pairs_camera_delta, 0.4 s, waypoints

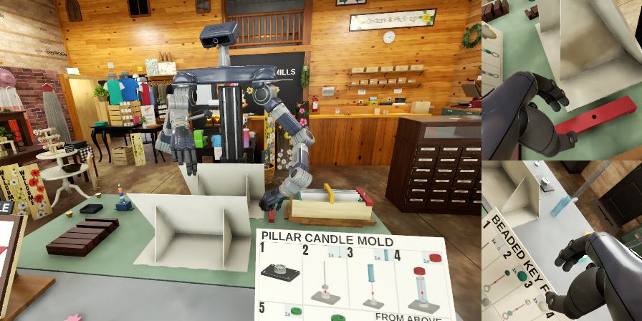R -167 28 748, 3 95 30, 30 27 -91, 39, tips 15 20 124, 23 74 126, 7 74 125, -10 41 66, -21 39 60. L 145 222 1045, 8 79 61, 99 1 -13, 38, tips 15 -21 124, 24 -73 125, 6 -73 125, -10 -41 66, -22 -39 60. Base. Camera 1446, -3 -95 -30

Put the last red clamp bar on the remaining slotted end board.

R: position x=+0 y=+0 z=+0 grip=-1 thumb thumb_x=+0 thumb_y=+0 thumb_z=+0 index index_x=+0 index_y=+0 index_z=+0 ring ring_x=+0 ring_y=+0 ring_z=+0 little little_x=+0 little_y=+0 little_z=+0 | L: position x=+0 y=+42 z=+14 rotation rx=-0.3 ry=-0.1 rz=+0.3 grip=+1 thumb thumb_x=+0 thumb_y=+0 thumb_z=+0 index index_x=+0 index_y=+0 index_z=+0 ring ring_x=+0 ring_y=+0 ring_z=-1 little little_x=+0 little_y=+0 little_z=+0 | base forward=+0 left=+0 turn_left=+0.0
